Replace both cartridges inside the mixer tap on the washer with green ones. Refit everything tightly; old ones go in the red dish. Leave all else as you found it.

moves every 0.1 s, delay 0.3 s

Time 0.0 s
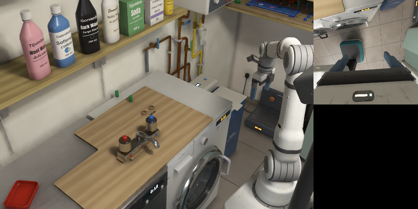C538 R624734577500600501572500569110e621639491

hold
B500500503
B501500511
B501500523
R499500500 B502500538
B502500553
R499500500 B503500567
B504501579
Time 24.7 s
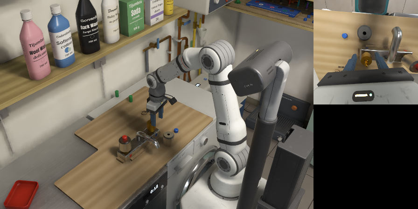C538 R501757554500600500450500413055e553642501

R500522500
R501519499
R501513500
R500509500
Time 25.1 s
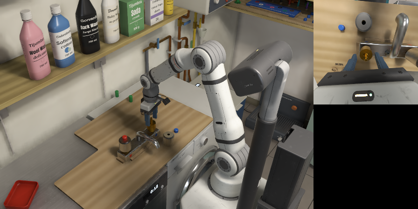C538 R496762558500600500450500413055e547645506

R500505500
hold
hold
R500500500500500500460
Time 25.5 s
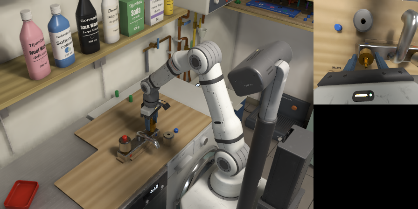C538 R496768558500600500450500413055e545647509

R500500500500500500460
R500500500500500500460
R500499500500500500460
R500499500500500500490
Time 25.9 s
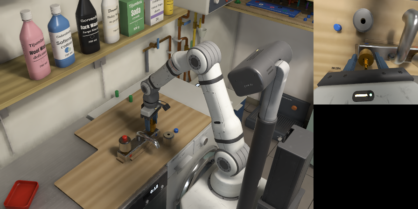C538 R496769558500600500450500413051e544647509

R500499500500500500490
R500499500500500500490
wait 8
R500498501500477500500
R500498501500454500500
R500498500500442500500
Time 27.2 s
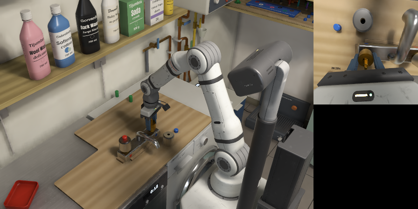C538 R496769557500600500450500413041e544647509

R500498500500441501500
R500498500499441501500
R500498500499441500500
R500498500499441500500
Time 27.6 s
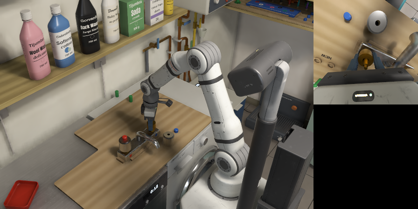C538 R496769558500600500497500400041e544647509

R500498500499441500500
R500498500499441500500
R500498500499441500500
R500498500499441500500
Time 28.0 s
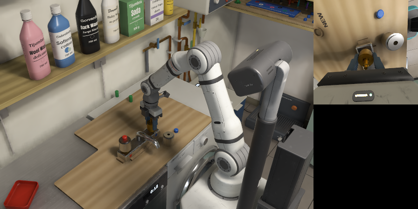C538 R496769558500600501572501430041e544647509

R500498500499441500500
R500498500499441500500
R500498500499441500500
R500498500499441500500
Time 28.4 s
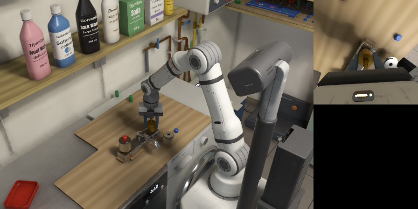C538 R496769558499600501600501505041e545647509

R501498500499441500500
R501498500499441500500
R501498500499441500500
R501498500499441500500
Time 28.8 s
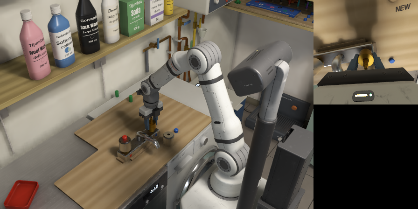C538 R496769558500600500564500577041e545647509

R501498500499441500500
R501498500499441500500
R501498500499441500500
R501498500499441500500
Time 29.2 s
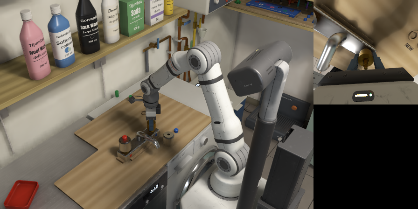C538 R496769558500600500487500599041e544647509

R501498500499441500500
R501498500499441500500
R501498500499441499500
R501498500499441499500
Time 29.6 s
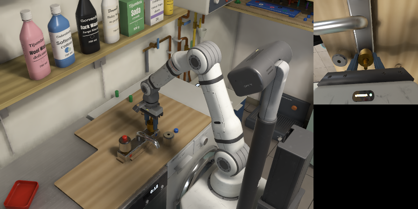C538 R496769558500600501419499558041e545647509

R501498500499445499500
R501498500499464499500
R501498500499485499500
hold
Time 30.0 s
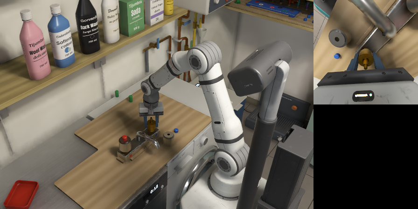C538 R496768558499600501402500480041e545647509

hold
R500498500500500499510
R500498500500500499509
hold
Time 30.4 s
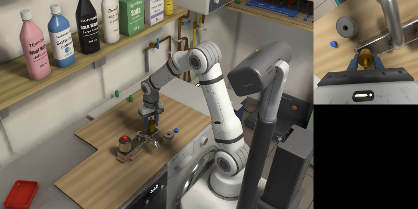C538 R496768558500600500413500450041e545647509

R501499500
R501501500500504500500
R501501500500523500500
R500500500500544500500
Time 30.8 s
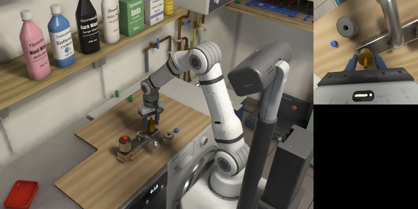C538 R496768558500600500413500450050e545647509

R500500500500557499500
R500500500500559499500
R500500500500559500500
R500499500501559500500
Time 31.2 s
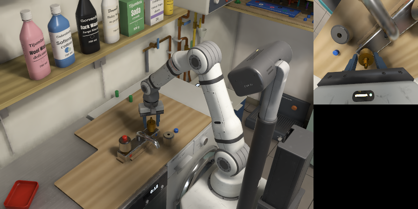C538 R496768558500600500401500488050e545647509

R500499500501559500500
R500499499500559500500
R500500499500559500500
R500500500500559499500
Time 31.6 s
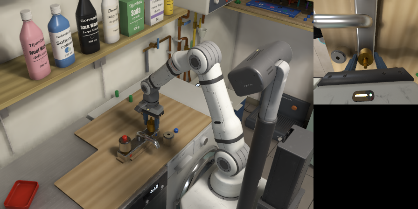C538 R496768558500600500424500565050e545647509

R500500500500559499500
R500500500500559500500
R500500500501559500500
R500500500501559500500
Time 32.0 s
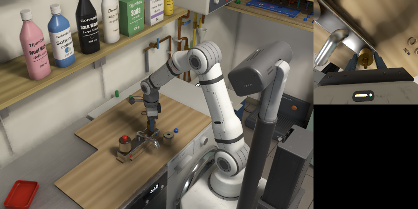C538 R496768558500600500496500600050e545647509

R500500500500559500500
R500499500500559500500
R500499500500559500500
R500500500500558500500
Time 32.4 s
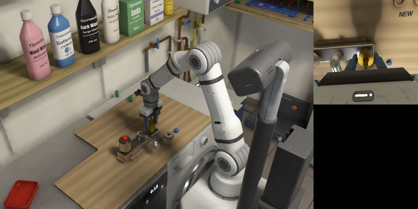C538 R496768558500600500570500571050e545647509

R500500500500559500500
R500500500500559499500
R500500499501559499500
R500500500501555500500
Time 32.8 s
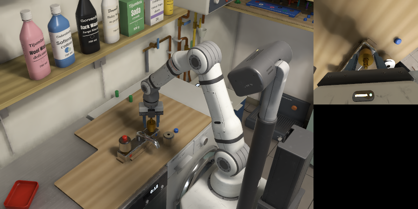C538 R496768558499600500600501497050e545647509

R500499500500536500500
R501499500500515500500
R500500500
R500500500500500500460
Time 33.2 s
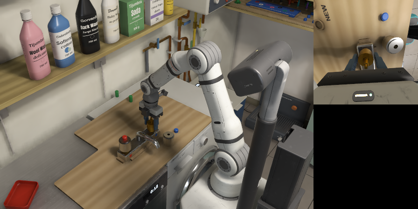C538 R496768558500600500569500427050e545647509

R500500500500500500460
R500500500500500500460
R500500500500500500460
R500500500500496500490
